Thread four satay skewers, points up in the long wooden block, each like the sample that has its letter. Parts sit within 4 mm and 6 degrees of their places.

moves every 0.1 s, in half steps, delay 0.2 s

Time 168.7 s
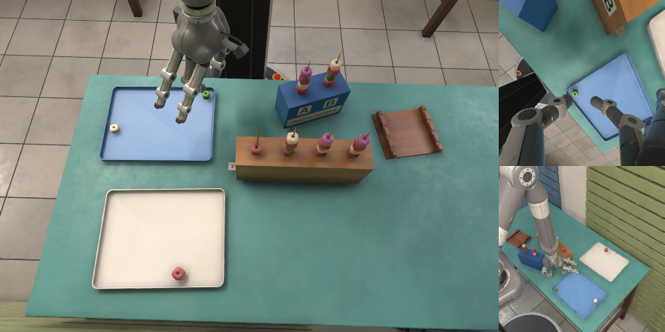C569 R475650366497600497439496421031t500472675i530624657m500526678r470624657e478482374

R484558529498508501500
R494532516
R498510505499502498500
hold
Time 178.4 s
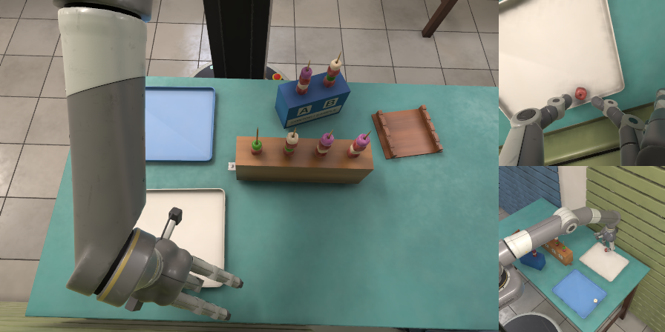C569 R464664257505600498593495463034t500470676i530625657m500527678r470624657e468548345

R502534499
R502520499
R500506500
hold
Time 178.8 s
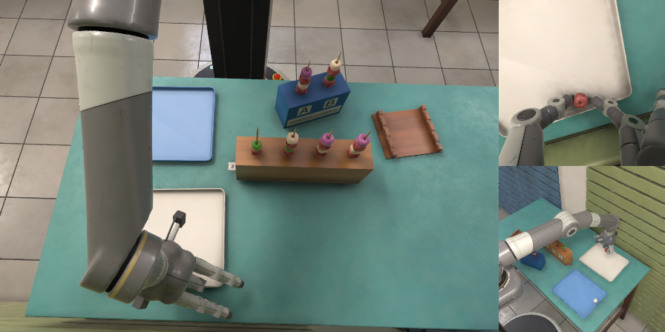C569 R464670257505600498593495463033t500471675i530625657m500527678r470624657e468553345

Rt500503501m500496500
Rt500504501m500495500
Rm500495500
Rt500505500m500495500
Rt500506500m500496500
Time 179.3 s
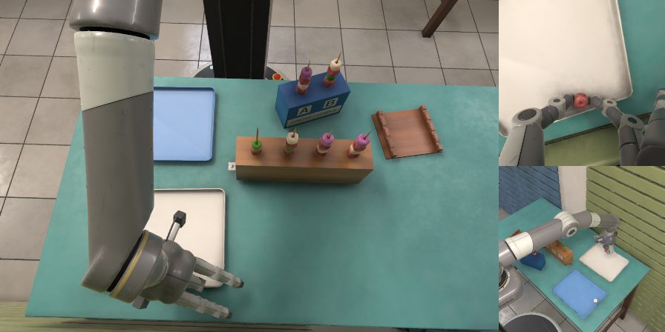C569 R464670257504600498593495463028t500472676i530625657m500524678r470624657e468553345

Rt500504499i500499501m500496499
Rt500507498i500494505m500491497r500497503
Rt500509497i500493506m500486495r500492507
R503500501499502498500i500492506m500487495r500491508
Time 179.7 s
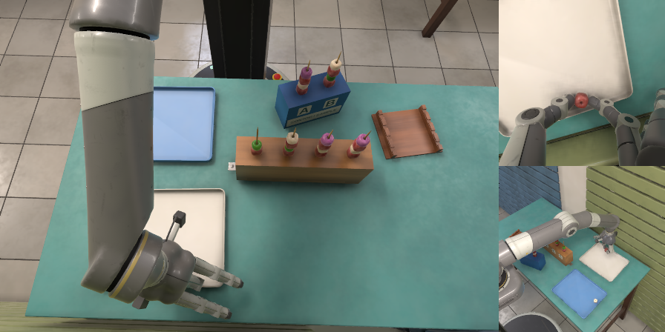C569 R464670257504600498593495463021t500476676i530624657m500520678r470624657e468553345

R503474503499504498500i500492506r500491507
R506444508500506500500t500509497i500492506m500488496r500491506
R515422524500516500500i500492505r500493505
R526418541500524500500i500492505r500492505
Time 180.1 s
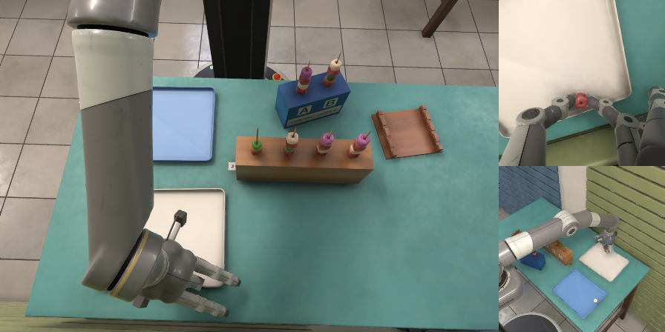C569 R464667258505600497592495461018t500477676i530614665m500518677r470614666e468545345

R531420552500528500500i500492505r500492505
R535424557502530499500i500492505r500495503
R536426559502528499500i500492505r500495502
R536428559502528499500
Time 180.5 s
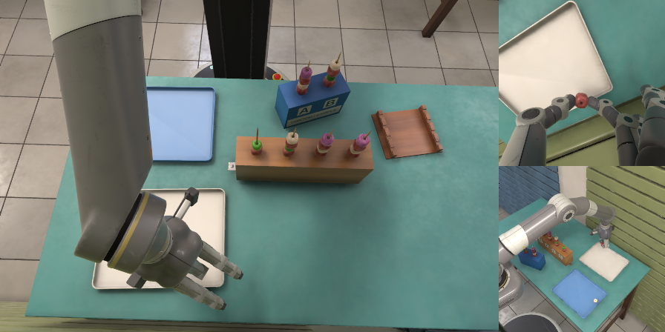C569 R470649267504600495583494445018t500478675i530605671m500519678r470605672e470518351

R539432561502528499500r500496502
R540434563504528498500i500499500r500494503
R540436563504528500500
R543438564503530501500
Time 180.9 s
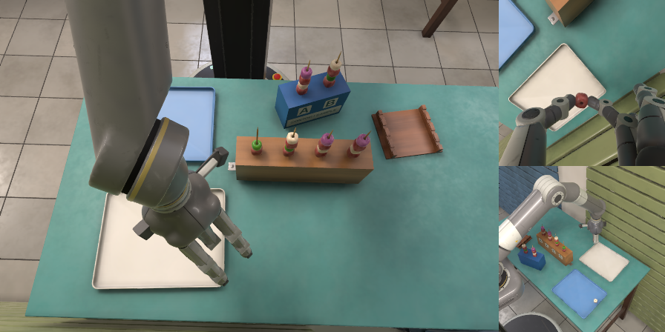C569 R478634280503600494569494428018t500478675i530598675m500519678r470600674e476498361

R544440566502530499500i500498501
R544442568502528499500
R545448570503528501500
R546452572503528501500
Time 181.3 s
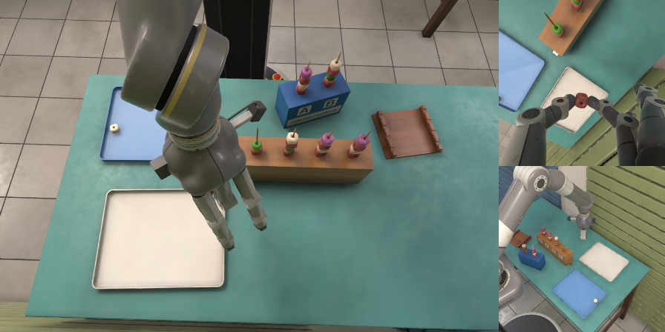C569 R488620295502600494551493414018t500478675i530597675m500519678r470595676e484482374

R549460575502528499500
R549472575504528498500
R539496561504522498500
R529514542503516501500
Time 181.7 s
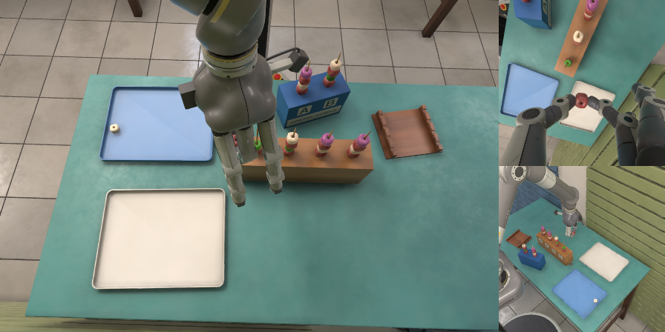C569 R498610312501600493530493405018t500478675i530596676m500519678r470595676e491471388

R516514522503510501500
hold
hold
R498500501
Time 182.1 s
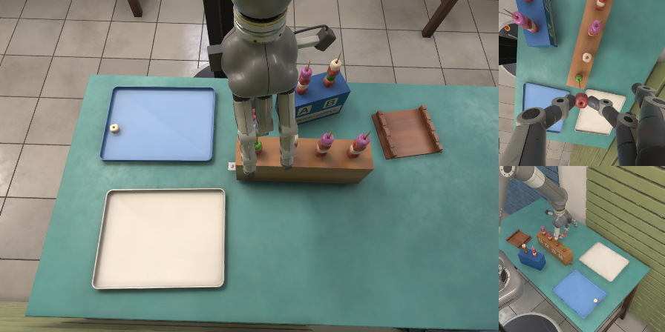C569 R503612320500600494520495402018t500478675i530596676m500519678r470595676e494470390

R501504502
R505518502
R509532501
R506536499
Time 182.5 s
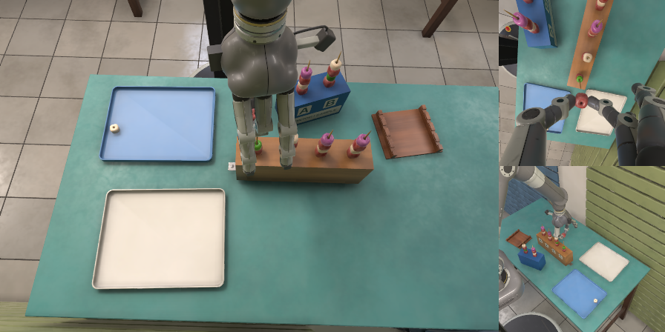C569 R503612320501600495520495402018t500478675i530596676m500519678r470595676e494470389

R502532499499500498500
R500532500
R498536501
R501548502500500500500
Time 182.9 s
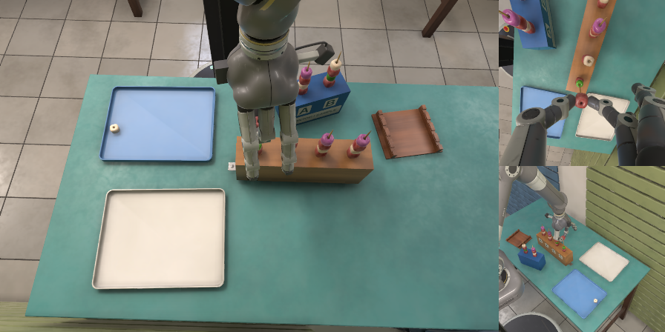C569 R505620320501600495520495402018t500478675i530596676m500519678r470595676e495474384

R503560501
R503560501
R501548502t500506498i500499500m500491497
R501526502t500502499m500497499
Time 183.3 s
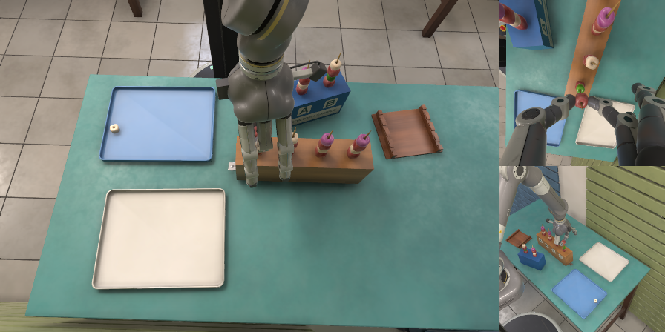C569 R505632320501600495520495402018t500478675i530596676m500519678r470595676e496481376

Rt500499500i500501500m500501500
R498500501t500498500i500501500m500502500
Rt500497500m500503500
Rt500496500m500503500
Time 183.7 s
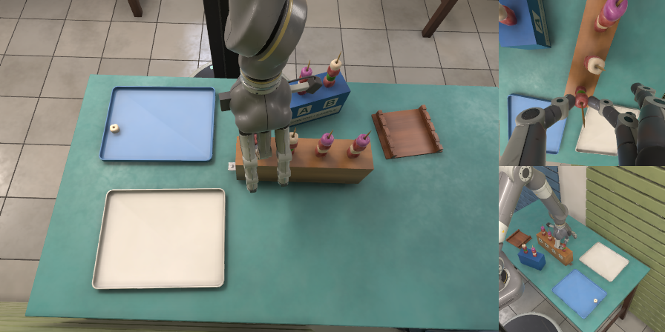C569 R505637320501600495520495402021t500477676i530596676m500520678r470595676e497482374

hold
Rt500498500i500510494m500503500r500511494
R498494501i500516491r500517491
R488472503t500499500i500517490m500502500r500520487
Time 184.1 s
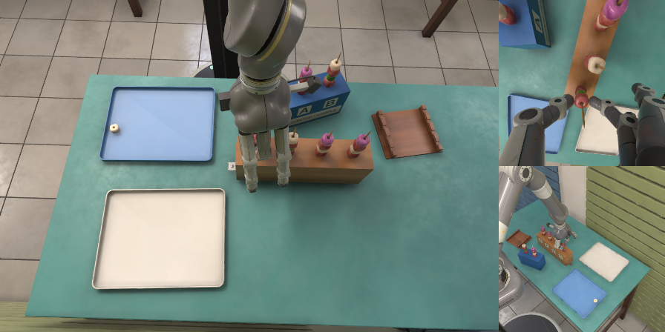C569 R505637320501600495520495402027t500473676i530596676m500523678r470595676e497483374

R473450507i500516489r500516489
R443458518500502500500i500512491r500512491
R414478524i500510492r500509493
R403500527i500506495
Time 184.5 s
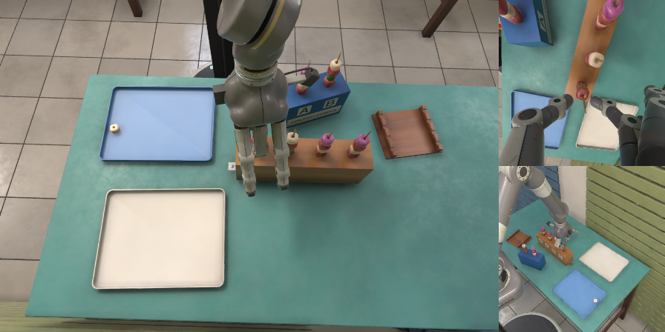C569 R500629322501600494520494402030t500472676i530616664m500525678r470617663e492477380

R401512527i500503497r500502498
R403520528
R405526528500502500500i500501499r500501499
R404530526i500503497r500503497
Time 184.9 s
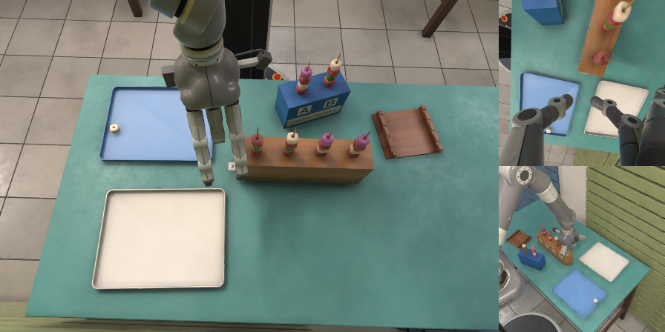C569 R479630327501600495519494402030t500472676i530623658m500526678r470623658e479476381

R405534528i500504496
R407538527501502502500
R409540526
R409540526i500503497
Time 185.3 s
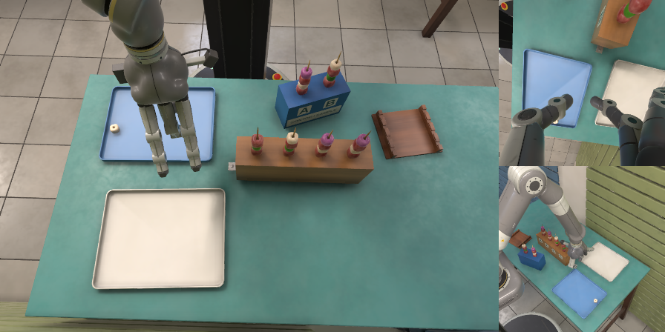C569 R458637333502600495518495402030t500472676i530622659m500526678r470622659e464480379

R409542526500502500500
R411546525i500503497
R413550526
R417552525
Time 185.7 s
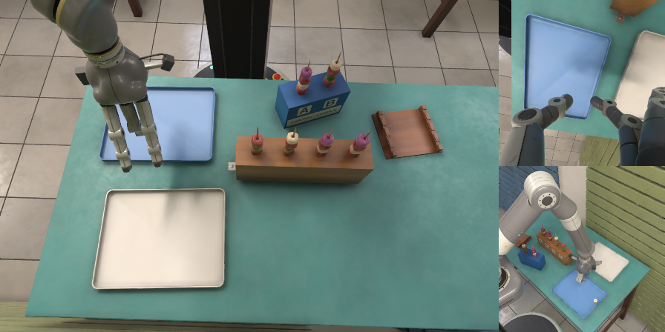C569 R437647339501600495517495402030t500472676i530621660m500526678r470622659e448488378

R421554523i500503497
R434552519498502501500
R454542513
R475522507i500503497
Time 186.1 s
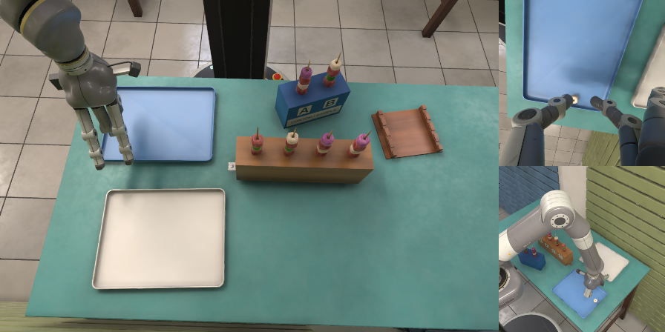C569 R419659344502600495517495402030t500472676i530620661m500526678r470622659e433499379

R493506503501500502500
Ri500503497
Ri500503497
R500502500i500503497
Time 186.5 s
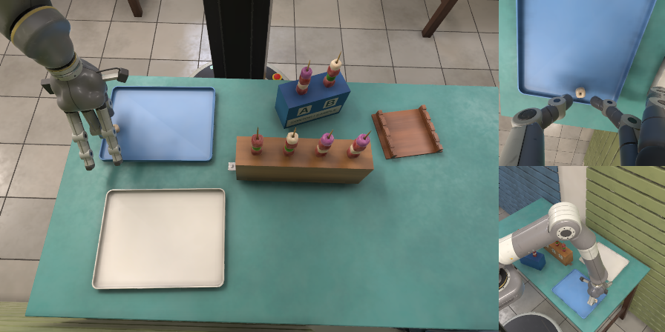C569 R414663346501600495516495401030t500472676i530619662m500526678r470622659e430501379

R501516497i500503497
R501530497500502500500
R501534497
R499530498
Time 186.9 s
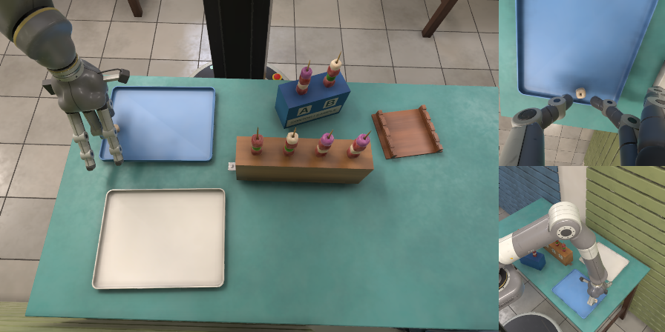C569 R415666345501600495516495401030t500472676i530616664m500526678r470622659e430504377

R501518502i500506495
hold
hold
Rt500503500i500507493m500496500r500502498
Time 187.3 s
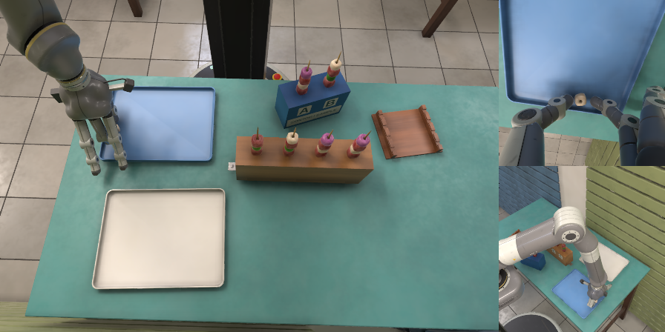C569 R414671345501600495515495401030t500472675i530617664m500526678r470622659e429508375

Rt500504500m500495500
R500502500498500501500
Rt500504500m500495500r500503497
Rt500504500m500496500
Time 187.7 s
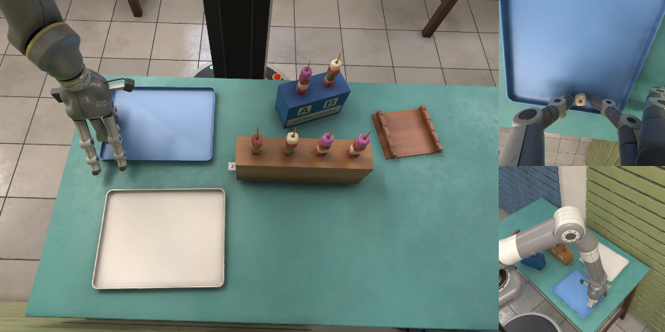C569 R414671345501600495515495401024t500474675i530619662m500522678r470622660e429507375

hold
Rt500501501m500499500
Rt500502499i500504496m500495498r500503497
Rt500505498i500501499m500490496r500499501
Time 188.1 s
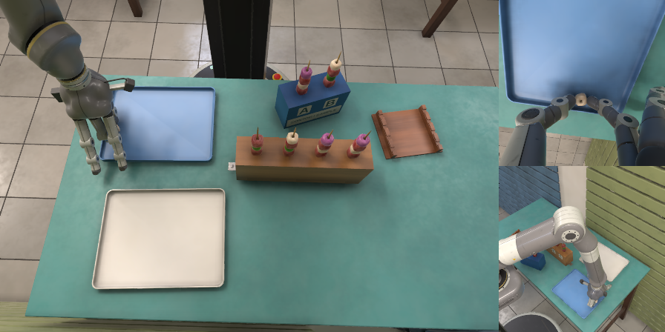C569 R414671345500600495515495401018t500477676i530619662m500519678r470621660e429507375

Rt500507497i500497503m500487495r500495504
R502498499i500494504r500493506
R506472498t500507498i500494504r500492506
R514442496500502500500i500494504r500493505
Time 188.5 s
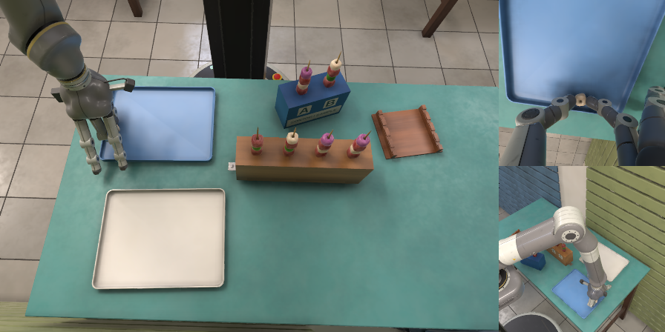C569 R415670345501600495515495401015t500478675i530615665m500516677r470617664e429507375

R534424492500506500500i500492505r500495503
R555422485500510500500i500492505r500499501
R567428480502510499500i500492504r500501499
R571432478502510499500i500494503
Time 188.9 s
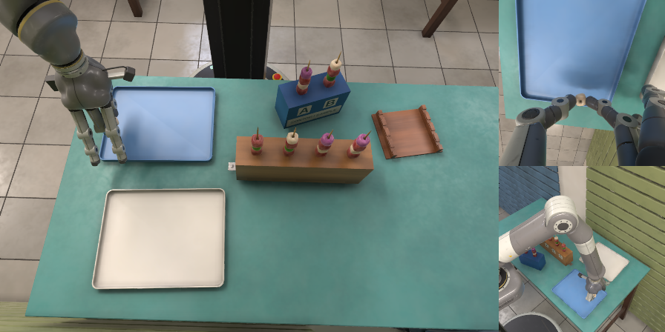C569 R422655343500600494511494401015t500478675i530606671m500516677r470605672e438494379

R574434479500510500500t500508497i500494503
R576436478502510499500i500494503
R577438478502510499500e581456511
R579440477502510499500e581458515
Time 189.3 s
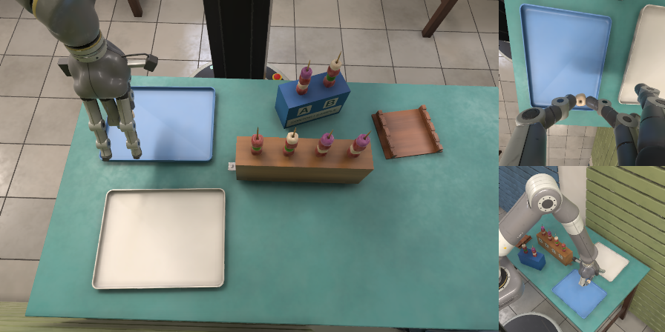C569 R438640339500600494503495400015t500478675i530598675m500516677r470603674e455482381

R581442476500510500500
R580444479500510500500
R581446476502510499500
R583448475502510499500
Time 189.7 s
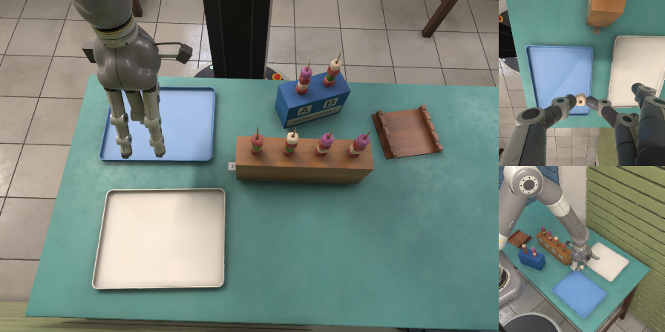C569 R456627334499600494495494400015t500478675i530596676m500516677r470603674e472473386

R585452474500510500500
R587454474500510500500
R587456476502510499500
R589462475501510497500
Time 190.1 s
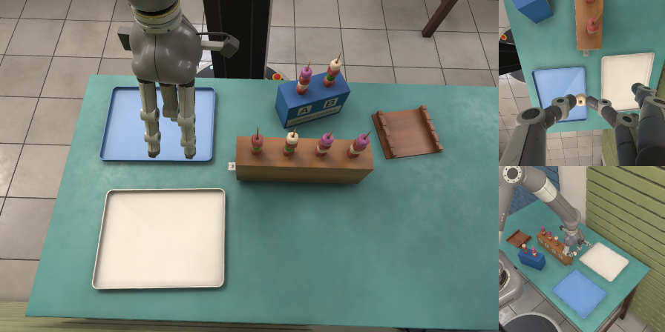C569 R475616328498600495487494401015t500478675i530596676m500516677r470603674e485468391

R593472473499508498500
R591482474500508500500
R577500478500508500500
R556516483500506500500
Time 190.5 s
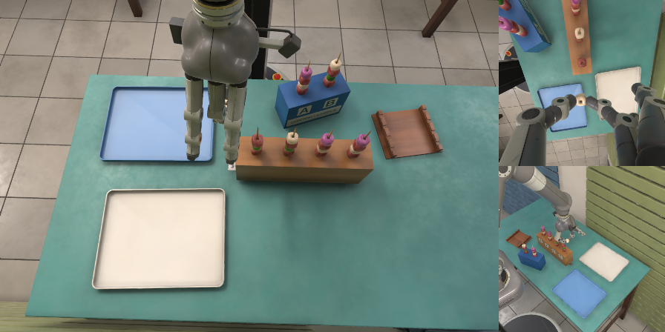C569 R496609323498600495480495402015t500478675i530596676m500516677r470603674e494468393

R527514491
R507504497
R499500503499500498500
hold
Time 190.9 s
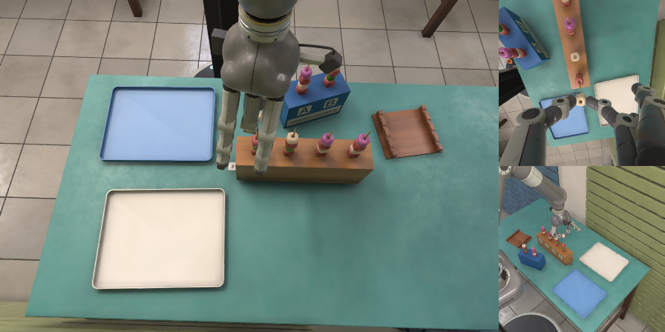C569 R503612320498600495477495403015t500478675i530596676m500516677r470603674e498470391

R500504500
R506518498499500498500
R509534496
R505538496
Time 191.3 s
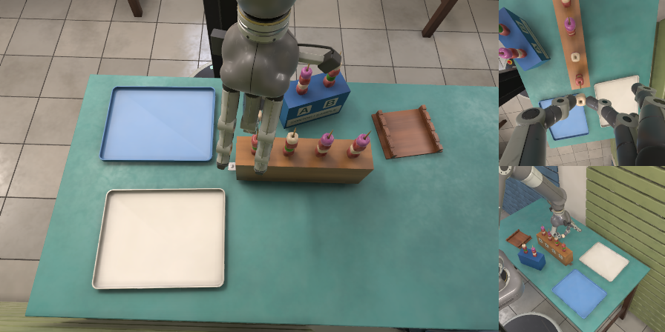C569 R504613321499600495477495403015t500478675i530596676m500516677r470603674e498470389

R502534499
R501536502
R501542502
R500548500
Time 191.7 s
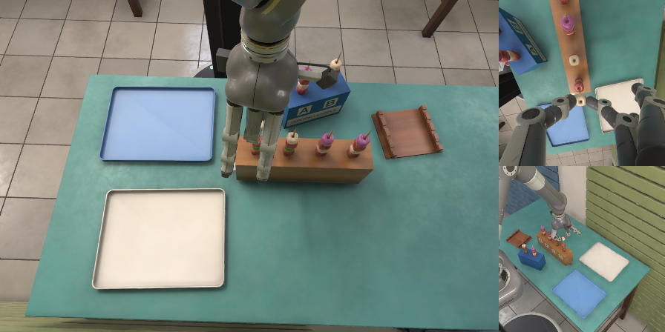C569 R505622320499600495477495403015t500478675i530596676m500516677r470603674e499474384

R500548500t500506498i500499500m500492497r500504497
R501530502t500502499m500497499r500502499
Rt500499500i500501500m500501500r500501500
Rt500498500i500501500m500502500
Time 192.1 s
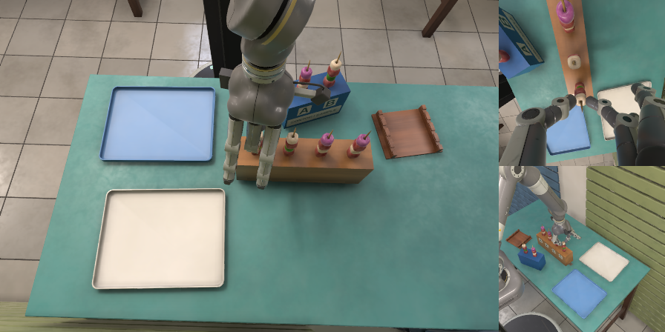C569 R505631320499600495477495403015t500478675i530595676m500517677r470602674e501479378

Rt500497500m500503500
Rr500499500
Rt500498500i500505497m500503500r500504498
Ri500516491m500503500r500513491
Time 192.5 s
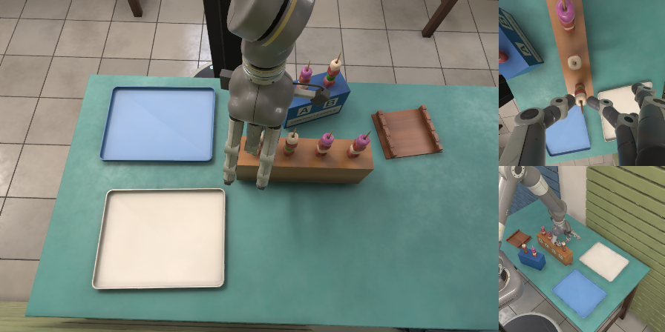C569 R505631320499600495477495403021t500475675i530596676m500520677r470602674e501479378

R498496501502500499500t500496501i500518489m500506501r500515490
R498474501t500488501i500518488m500514501r500512492
R500450500t500483501i500514489m500517501r500511491
R501428502502500499500t500486500i500510492m500514500
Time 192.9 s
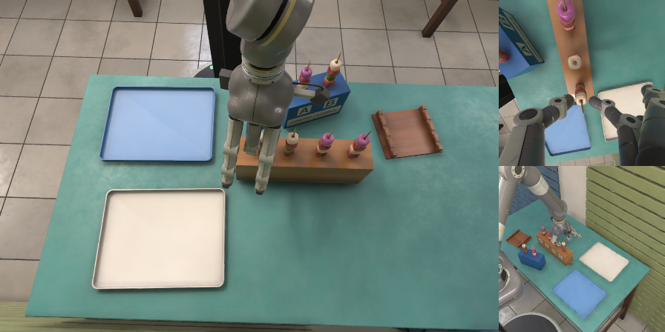C569 R505629320499600495477495403032t500471676i530613666m500527678r470616664e500478379

R499416503i500507495r500505496
R497412503504500500500r500505496
R499412507506500499500r500505496
R499412509
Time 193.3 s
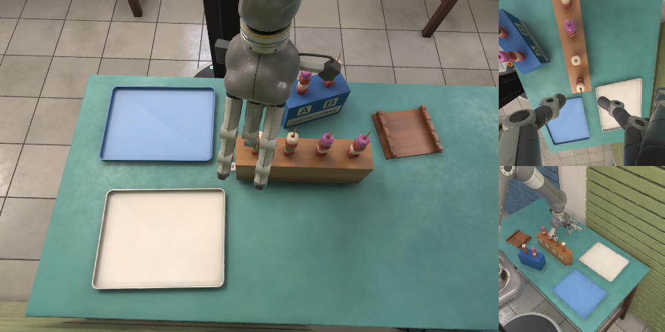C569 R505611321500600496477497403059t500458676i530624657m500540678r470622659e497470391

R498416510504500500500
R498438512
R499464513504500498500
R499486509
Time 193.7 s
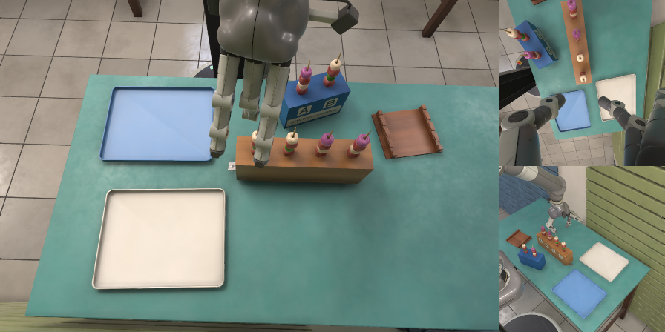C569 R504593323500600498477499403060t500457676i530624657m500540678r470625657e495464402

R499496503
hold
hold
hold
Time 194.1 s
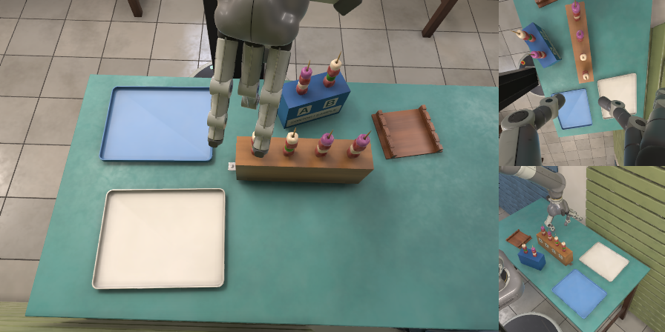C569 R504592325501600500477500403060t500457676i530624657m500540678r470625657e494463403

hold
hold
hold
hold
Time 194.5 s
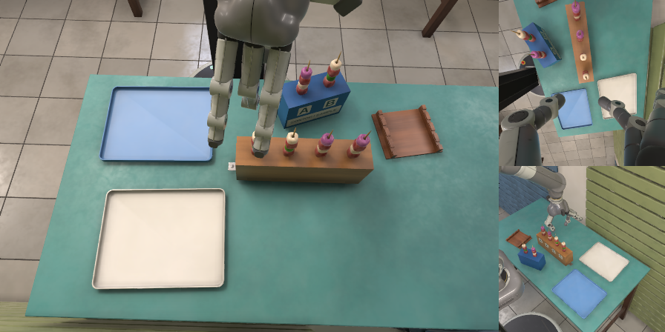C569 R504592325501600500477500403060t500457676i530624657m500540678r470625657e494463403

hold
hold
hold
